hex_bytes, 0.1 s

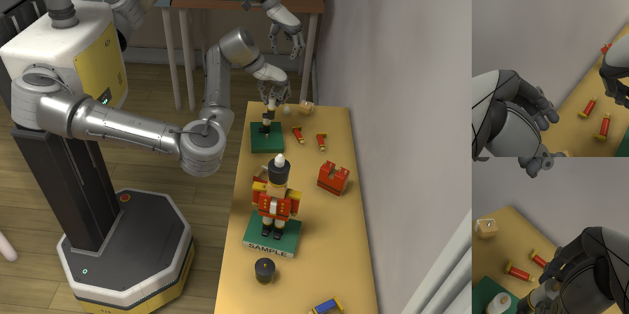R 107 717 989, -1 100 1, 100 1 6, 17, tips 16 33 134, 26 68 135, 6 66 135, -12 46 60. L 150 627 1117, 1 100 -2, -88 1 48, 37, tips 14 -24 134, 25 -77 135, 7 -77 135, -11 -43 71. Base. Camera 899, -1 70 72, 100 1 0

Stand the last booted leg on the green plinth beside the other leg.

8077E28C37FF802822F91800800800800800800800800800800800800800800800800800800A43800800800800800800800800800800800800800800800
